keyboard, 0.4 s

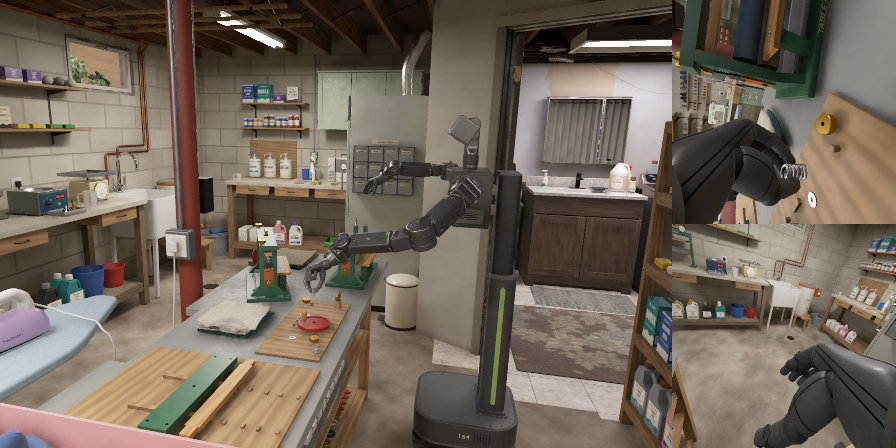R 189 355 2599, -42 88 -21, -55 -7 83, 64, tips 13 1 104, 18 77 106, 3 78 106, -10 78 102, -23 77 91. L -72 584 1635, -12 86 -50, 97 0 -24, 10, tips 13 -28 104, 20 -52 105, 5 -49 105, -8 -34 48, -18 -34 43. Base. Camera 667, 0 20 98, 100 -2 0

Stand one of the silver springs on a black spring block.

R> x1 L> d7 r59 w56 i1 e9 j1 x10 little 0 -1 0
